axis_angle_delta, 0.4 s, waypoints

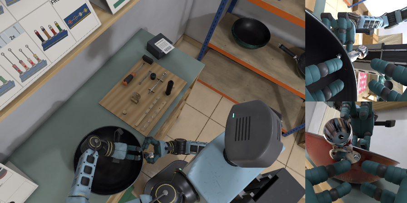R 299 156 56, 37 87 32, 83 -47 32, 13, tips 19 -15 110, 19 15 109, -19 14 109, -19 -15 109. L 284 185 118, -51 -68 -53, -51 -26 82, 37, tips 19 27 111, 19 -26 111, -19 -26 111, -19 26 111. Base. Camera 105 348 1090, 32 -34 -88, -60 -80 9

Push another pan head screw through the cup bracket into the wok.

right gripper: 1.4; thumb: 0.0 0.0 -0.1; index: 0.0 0.0 0.0; middle: 0.0 0.0 0.0; ring: 0.0 0.0 0.1
left position: -1.9 -2.5 3.2; rotation: 0.44 0.67 0.60 49.1; gripper: 3.7; thumb: 0.0 0.0 0.0; index: 0.0 -0.1 0.0; middle: 0.0 0.0 0.0; ring: 0.0 0.0 0.0
base: 0.0 0.0 0.0
